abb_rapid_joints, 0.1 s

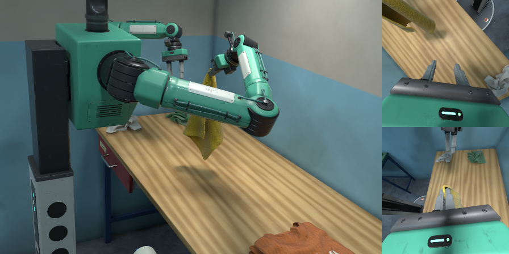R joints 75 31 -62 105 109 -70 -34, 524 25 1258, -18 75 -64, 97 23 0, 3. L joints 84 70 -79 113 108 -83 -102, 504 309 1166, -6 -36 -93, -59 76 -26, 46. Torso joints 779. Base. Camera -349 -1418 1696, 45 81 -37, 89 -46 6
T_ROB_R: MoveAbsJ [74.9,31.4,-62.0,104.6,109.5,-70.1,-34.2], vmax, fine, tool0;
T_ROB_R: g_MoveTo 3.1;
T_ROB_L: MoveAbsJ [84.1,69.7,-79.3,112.6,107.9,-83.3,-101.9], vmax, fine, tool0;
T_ROB_L: g_MoveTo 45.9;
Set_torso [779.4];
Set_base [0.0,0.0,0.0];

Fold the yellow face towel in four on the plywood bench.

T_ROB_R: MoveAbsJ [75.6,32.4,-62.0,105.5,109.1,-70.5,-32.2], vmax, fine, tool0;
T_ROB_R: g_MoveTo 4.6;
T_ROB_L: MoveAbsJ [81.1,70.4,-79.3,109.6,112.9,-80.6,-101.7], vmax, fine, tool0;
